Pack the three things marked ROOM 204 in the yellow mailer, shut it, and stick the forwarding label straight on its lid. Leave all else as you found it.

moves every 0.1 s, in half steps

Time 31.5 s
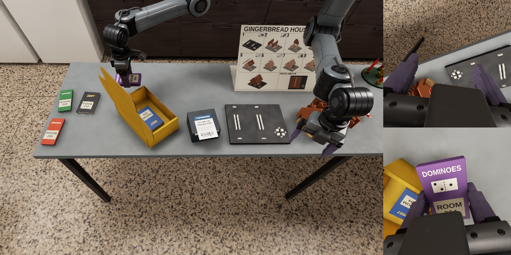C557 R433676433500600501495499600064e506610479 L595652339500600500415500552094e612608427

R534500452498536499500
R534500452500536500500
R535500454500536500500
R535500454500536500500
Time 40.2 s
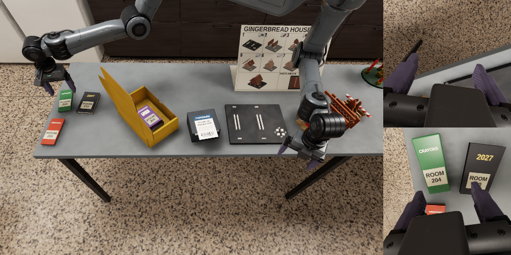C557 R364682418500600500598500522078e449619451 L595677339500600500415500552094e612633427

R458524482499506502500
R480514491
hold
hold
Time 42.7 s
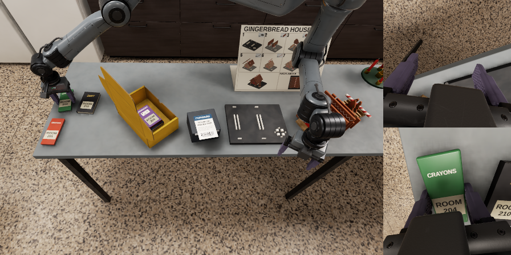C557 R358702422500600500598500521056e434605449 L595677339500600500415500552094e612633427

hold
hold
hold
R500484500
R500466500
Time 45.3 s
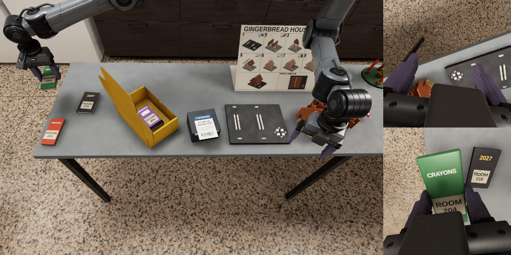C557 R358665422500600500598500521055e442592452 L595653339500600500415500552094e612610427

Re498484499
hold
hold
hold
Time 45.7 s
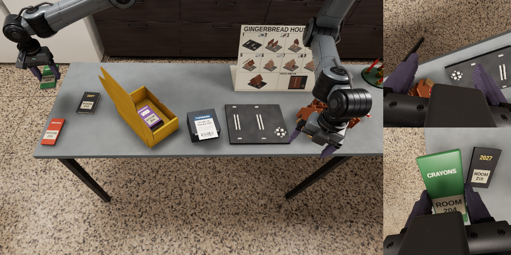C557 R358665422500600500598500521055e442590452 L595653339500600500415500552094e612609427

R504498502
R520498513500496500500
R543498527500492500500
R567498538500490500500
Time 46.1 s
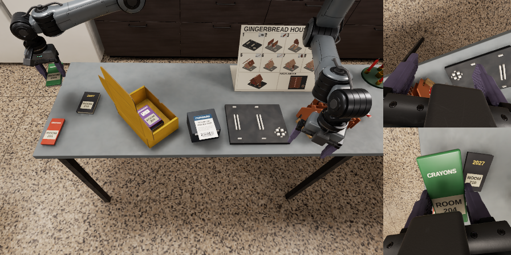C557 R364664426499600500597501525055e448595454 L595653339500600500415500552094e612609427

R581494544500490500500
R592490544501488498500
R595488541501488498500
R595486537501488498500
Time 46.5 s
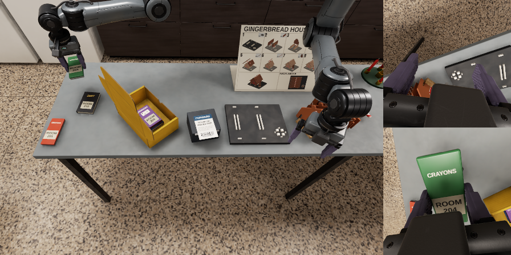C557 R382662435499600500595501533055e468607462 L595653339500600500415500552094e612609427

R597486533501488498500
R598486530501488498500
R600490526500488500500
R601496509500486500500
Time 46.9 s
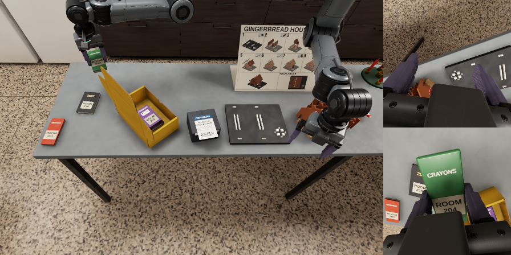C557 R406659443499600500591501542055e490612469 L595653339500600500415500552094e612609427

R599504488501486498500
R588514462501486498500
R577522442498486499500e549496517
R573526432498488499500e533496514
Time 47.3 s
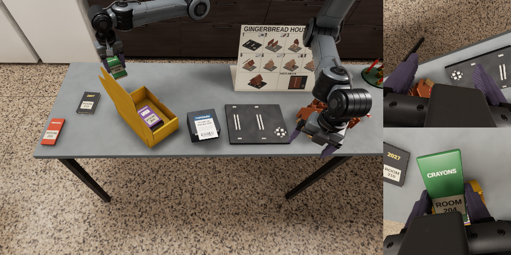C557 R425663434500600500586500552055e505611475 L595653339500600500415500552094e612609427

R570526428500488500500
R569528427500488500500
R567528427498488499500
R569528427498488499500
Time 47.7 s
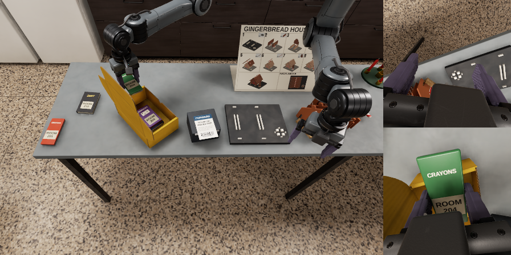C557 R441669418500600500581500559055e506611480 L595653339500600500415500552094e612609427

R569526427500488500500
R567526431500488500500
R559524434498490499500
R548520449499492497500
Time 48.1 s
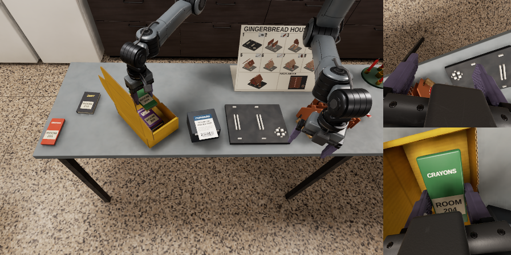C557 R454674405500600500576500565055e502611481 L595653339500600500415500552094e612609427

R533512464500494500500
R517506481
hold
hold
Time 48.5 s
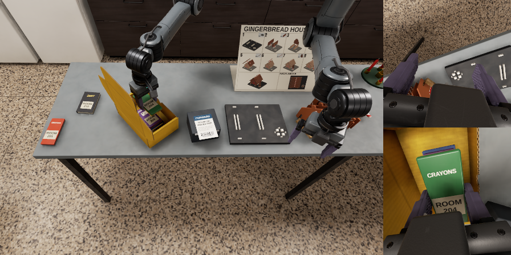C557 R458676400500600500574500567055e500611480 L595653339500600500415500552094e612609427

hold
R495520496
R491542492
R492560492
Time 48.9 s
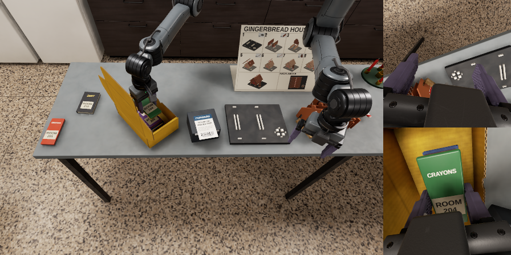C557 R457681399500600500574500567055e499612478 L595653339500600500415500552094e612609427

R495566496498500499500
R498558499
R498542499500500500514
R498522499
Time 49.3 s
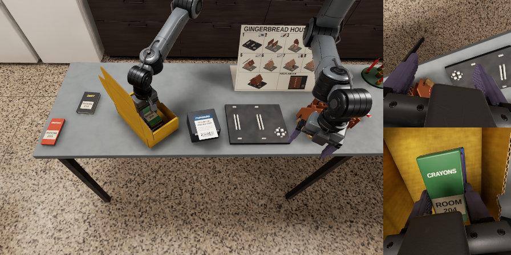C557 R457694399500600500574500567055e498612475 L595653339500600500415500552094e612609427

Re492500503
hold
R499498502
hold
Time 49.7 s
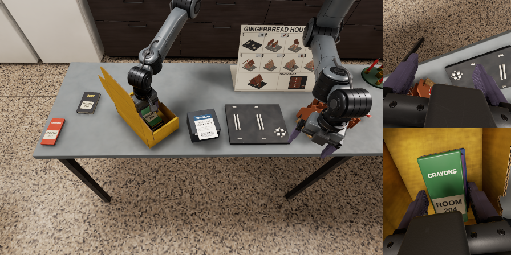C557 R457694399500600500574500567069e497612475 L595653339500600500415500552094e612609427

hold
hold
R500478500
R502456501
R505440504
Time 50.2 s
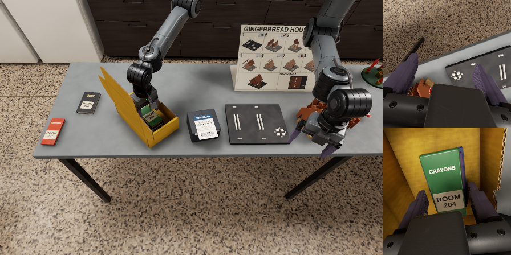C557 R457690399500600500574500567069e498612477 L595653339500600500415500552094e612609427

R508434508
R508442508
R505458504
R502478501
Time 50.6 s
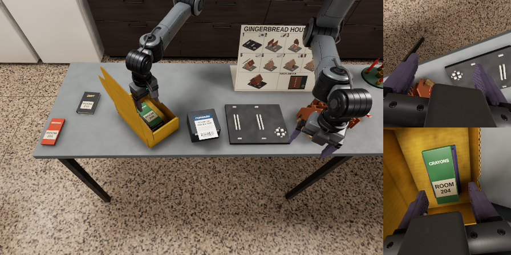C557 R458677400500600500574500567069e500611480 L595653339500600500415500552094e612609427

hold
hold
B500500499
R500500500 B500500493
B500500482
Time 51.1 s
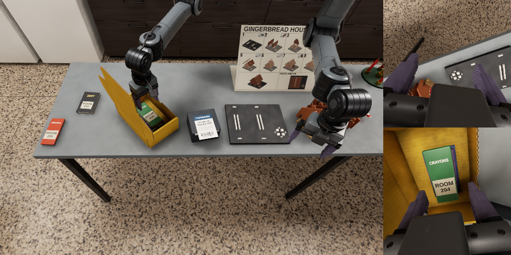C557 R458676400500600500574500567069e501611480 L595653339500600500415500553094e612609426

B500500468
B500499455
B499499445
B499498437
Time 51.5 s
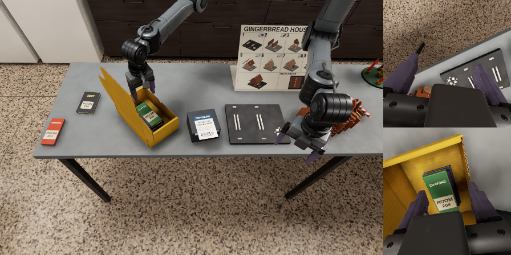C557 R452676414500600500582500557069e505611487 L580653335500600500423500563094e608609419

B499498431
B500499427
B499499426
B499499428
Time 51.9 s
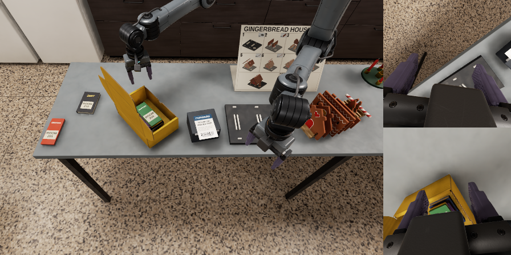C557 R447676437500600500593500537069e515611497 L554653332500600500438500579094e601609408

B499498432
B500498438
B500499446
B499500457
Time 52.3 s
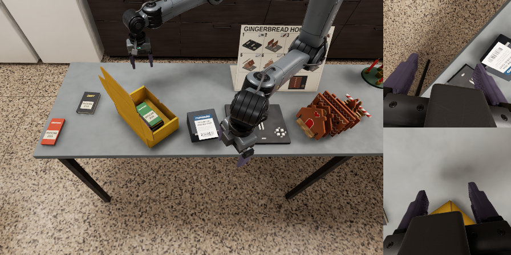C557 R447676458500600500598500519069e524611504 L531653335500600500455500589094e592609401

B499500470
B500499483
hold
hold
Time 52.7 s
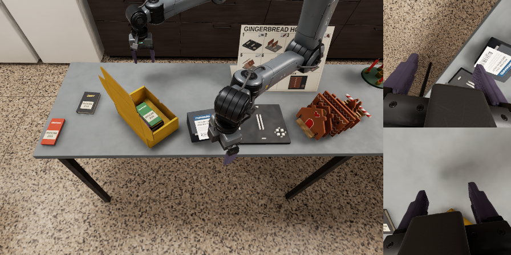C557 R448676465500600500599500513069e528611506 L524653337500600500460500592094e589609399

hold
hold
hold
R497498497500490500461 L496500500500504500460
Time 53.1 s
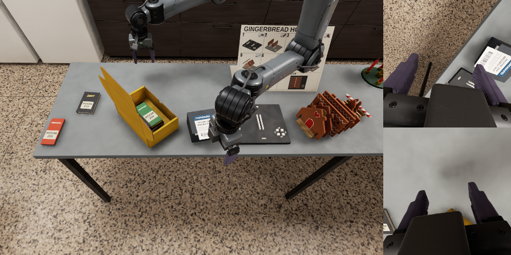C557 R448676465500600500599500513069e528611506 L525653337500600500460500592094e589609399

R492498492500480500500 L491502500500506500460
R487496490500472500500 L486502503500508500460
R486494487500466500500 L485502504500512500500
R487496485500464500500 L483502504500512500500
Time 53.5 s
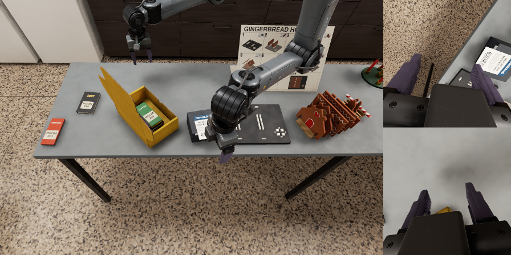C557 R445675463500600500595500532054e525612505 L522653337500600500466500594079e588609398

R487496485500464500500 L484502502500512500460
R484494487500462500500 L484504502500514500466
R484494487500462500500 L483504504500514500500
R485494485500462500500 L483502504500512500500
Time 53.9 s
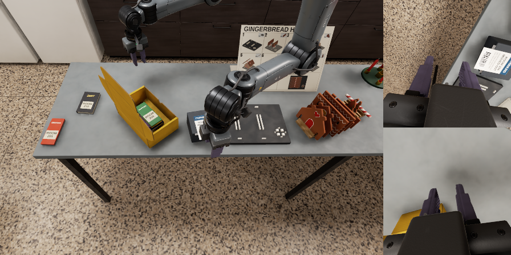C557 R442674460500600500582500558030e521612503 L519654338500600500476500597039e586610397

R485494485498462499500 L483502504500512500500
R484496487498462499500 L483502504500512500500
R486496487500464500500 L483502504500512500500
R486494487500464500500 L484504502500512500500
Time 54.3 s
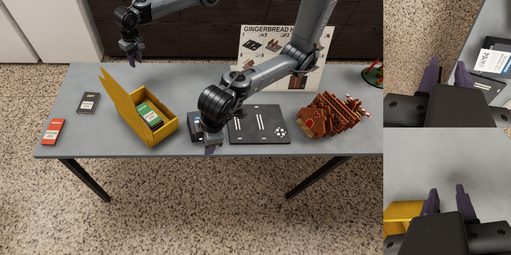C557 R439673457500600500562500579030e517612500 L515654339500600500485500599030e584610395

R484494487500462500500 L484504502500512500500
R485494485500462500500 L483502504500512500500
R485494485500462500500 L483502504500514500500
R486496487500464500500 L483502504502514501500
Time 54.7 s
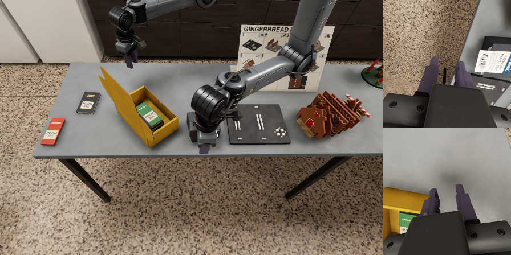C557 R436672453500600500536500593030e513612497 L511655339501600500495500600030e582611394

R484494487500464500500 L483502504502512501500
R484494487500462500500 L483504504500512500500
R485494485500462500500 L484504502500512500500
R486496487500464500500 L484502502500512500500
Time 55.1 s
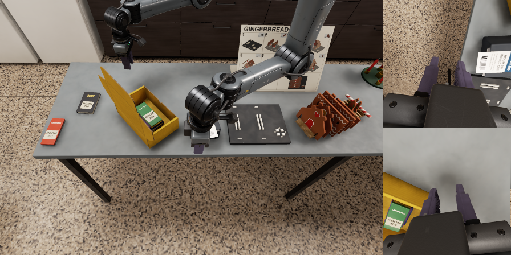C557 R432670450500600500508500600030e508611495 L508656340500600500504500600030e579611393

R486496487500464500500 L483502504499512502500
R486494487500462500500 L483502504499512502500
R485494485500462500500 L485504504500512500500
R485494485500462500500 L483502504500514500500
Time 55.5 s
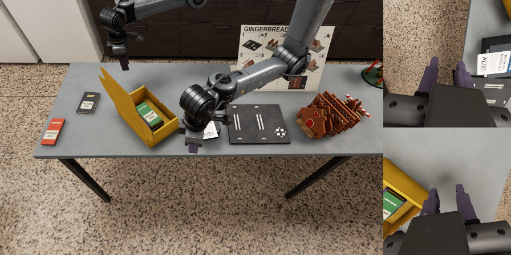C557 R429669447500600500480500598030e503610492 L504656340500600500513500599030e577611392

R484494487500464500500 L484502502500514500500
R486496487500464500500 L483502504500512500500
R484496487500462500500 L481504503500512500500
R484494487500462500500e469490486 L483504504500512500500
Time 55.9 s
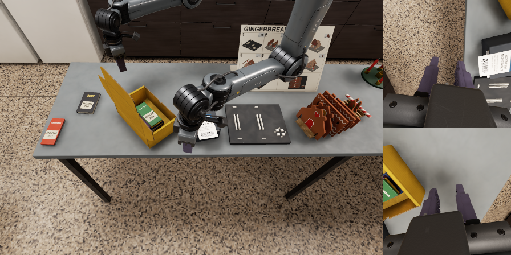C557 R426668444500600500453500588030e498609490 L500657341500600500523500597030e575612391

R484494487500462500500e468488488 L483502504500512500500
R487494485500462500500e472488490 L483502504500512500500
R487496485498464499500 L484502502500512500500
R484494487498464499500 L484504502500512500500
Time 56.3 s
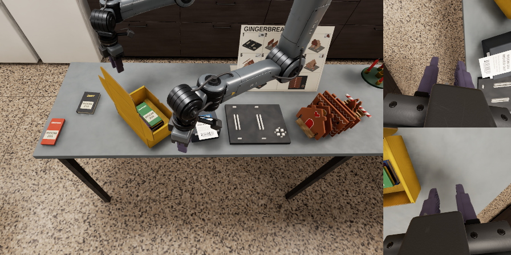C557 R423667441500600500430500571030e491606488 L497658342500600500532500595030e572612390

R484494487500462500500 L483502504500512500500
R484494487500462500500 L483502504500514500500
R484496487500464500500 L483504504500514500500
R486496487500464500500 L483504504500512500500
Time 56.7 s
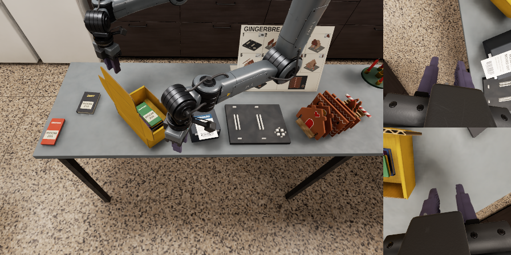C557 R419666438500600500412500548030e485603486 L493658342500600500542500591030e570612389

R486494487500462500500 L483502504500512500500
R485494485500462500500 L484502502500512500500
R485494485500462500500 L484502502500512500500
R486494487500462500500 L483502504502512501500
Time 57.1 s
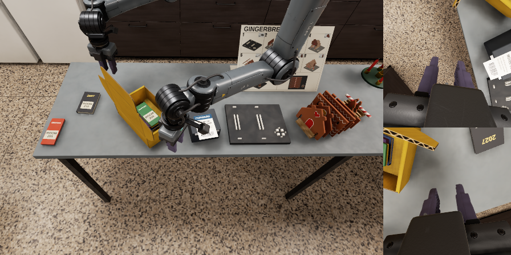C557 R416665435500600500402500521030e478600485 L489659343501600500550500587030e567612388

R486494487500464500500 L483502504502512501500
R484494487500464500500 L483504504500514500500
R484496487500462500500 L484504502499514502500
R484496487500462500500 L484502502499512502500
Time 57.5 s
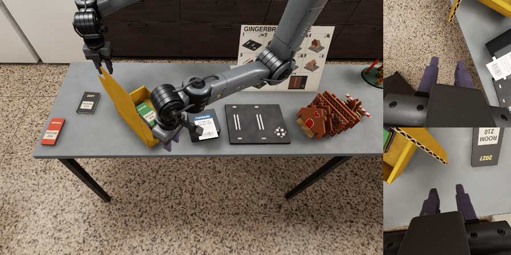C557 R413664432500600500400500492030e471595484 L485660343500600500559500581030e564612388

R484494487500464500500 L483502504500512500500
R485494485498464499500 L483502504500512500500
R485494485498462499500 L483502504500512500500
R486494487500462500500 L483504504500512500500
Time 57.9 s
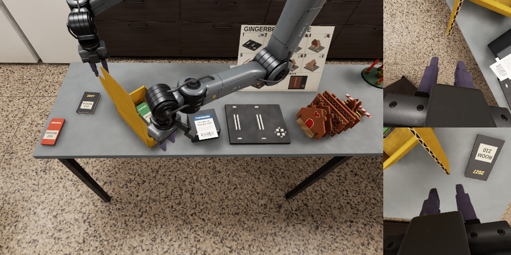C557 R409663429500600500407500464030e465590483 L482660344500600500566500575030e561612387

R486494487500462500500 L482502501500512500500
R486494487500464500500 L484502502500512500500
R486494487500466500500 L485504504500512500500
R489496491500474500500 L488502503500510500500
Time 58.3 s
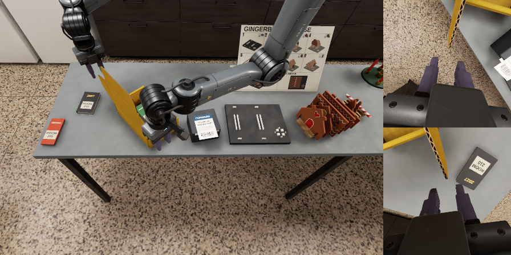C557 R406661426500600500420501440030e460585481 L478661345500600500572500569030e559611386

R492498492499482502500 L493500501500506500500
R495500496499490502500 L497500501
hold
R500500500
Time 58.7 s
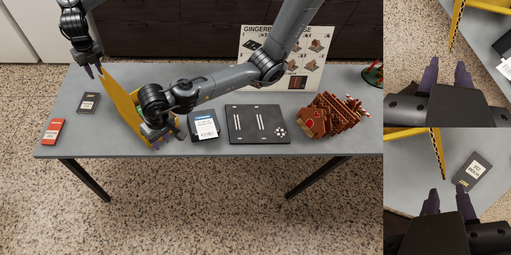C557 R405661425500600500426500433030e459583480 L477661345500600500574500567030e558611385

hold
hold
hold
R512502488 L490504513
R525506474 L479508528
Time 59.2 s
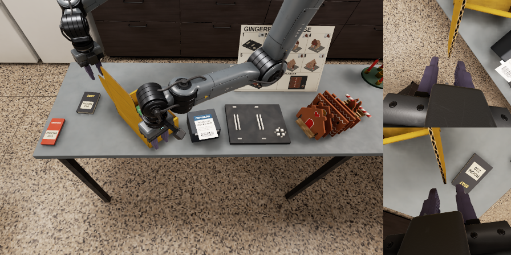C557 R406661424500600500426500433030e459584480 L476661346500600500574500567030e558611385

R530508465 L471508536
R531508463 L467508536
R528506466 L469506530
R521504476 L479504524
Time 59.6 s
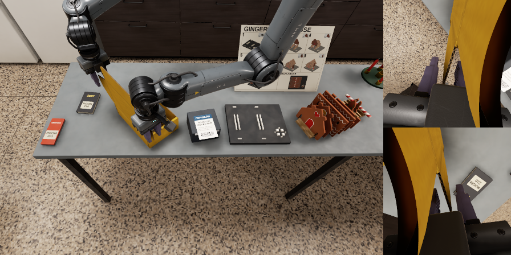C557 R413663416500600500426500433030e462585476 L469663354500600500574500567030e554611385

R512502488 L489502515
hold
hold
R500500500501500498470 L500500500500500500470
hold
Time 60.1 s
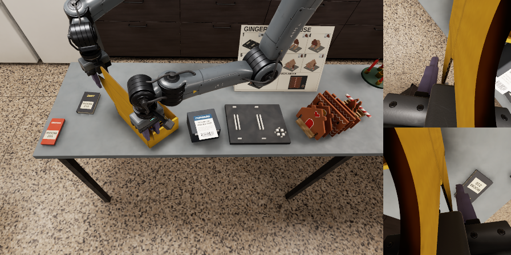C557 R414663415500600500426500433030e463585475 L468663355500600500574500567030e554611385

hold
hold
hold
hold
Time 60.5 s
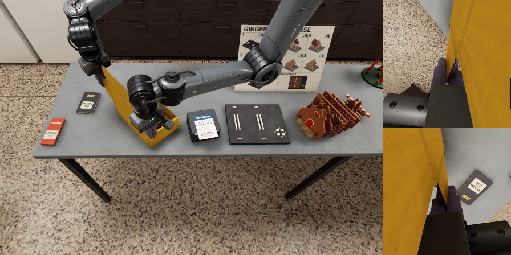C557 R414663415500600500426500433006e463585475 L468663355500600500574500567007e554611385

hold
hold
R503500503500508500500 L503500503500492500500
R507500505500516500500 L506500507500484500500
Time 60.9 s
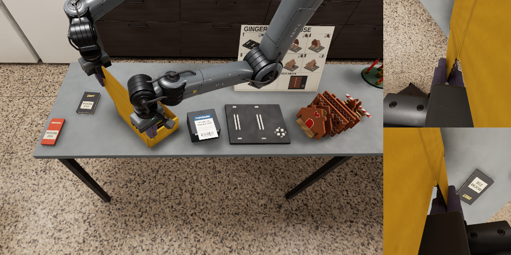C557 R415663415500600500423500436006e463586475 L468663355500600500571500570007e554611385

R510500507500526500500 L509500510500476500500
R514500508500532500500 L510500511500468500500
R516500509500534500500 L510500513500464500500
R517500507500536500500 L509500515500464500500
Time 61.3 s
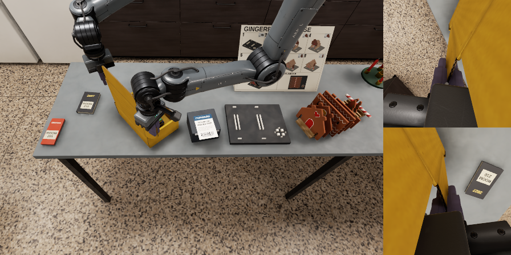C557 R417663417500600500410500456006e467590477 L470663358500600500553500585007e557611385

R515500505501538498500 L509500515500464500500
R515500505501538498500 L508500517501462498500
R516500503500536500500 L506500516501462498500
R516500503500536500500 L505500518500464500500
